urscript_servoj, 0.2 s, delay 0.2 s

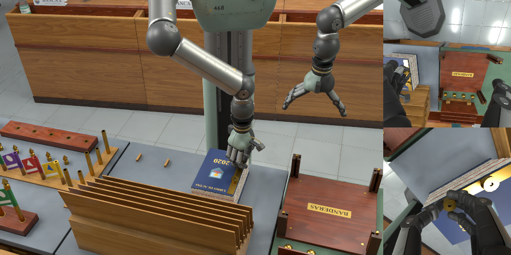R joints 87 5 -126 93 -54 -5 -135, 447 -10 114, 1 0 -100, 67 -74 0, 19, tips 0 -14 144, 23 8 142, 0 22 147, -23 6 143. L joints 108 49 -115 124 -72 5 51, 427 226 303, -2 -4 -100, 38 92 -4, 126, tips 0 93 134, 23 -90 136, 0 -91 136, -23 -91 136. Torso joints 892. Base. Camera 1560 -166 1165, -78 -1 -62, 4 100 -6
servoj([1.5231, 0.0842, -2.1948, 1.6164, -0.9398, -0.0875, -2.3528]) # right
rq_move(217) # right
set_thumb([0.000, -0.014, 0.144]) # right
set_index([0.023, 0.008, 0.142]) # right
set_middle([0.000, 0.022, 0.147]) # right
set_ring([-0.023, 0.006, 0.143]) # right
servoj([1.8804, 0.8592, -2.0092, 2.1710, -1.2653, 0.0819, 0.8856]) # left
rq_move(0) # left
set_thumb([0.000, 0.093, 0.134]) # left
set_index([0.023, -0.090, 0.136]) # left
set_middle([0.000, -0.091, 0.136]) # left
set_ring([-0.023, -0.091, 0.136]) # left
set_torso([0.892])
set_base([0.000, 0.000, 0.0000])

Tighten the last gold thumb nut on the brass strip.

servoj([1.4104, 0.1637, -2.0214, 1.5975, -1.0858, -0.1859, -1.5366]) # right
rq_move(247) # right
set_thumb([0.000, -0.006, 0.140]) # right
set_index([0.023, 0.012, 0.144]) # right
set_middle([0.000, 0.009, 0.144]) # right
set_ring([-0.023, 0.010, 0.144]) # right
servoj([1.8806, 0.8586, -2.0089, 2.1733, -1.2655, 0.0809, 0.8883]) # left
set_middle([0.000, -0.090, 0.136]) # left
set_ring([-0.023, -0.090, 0.136]) # left
set_base([0.000, 0.000, -0.0004])
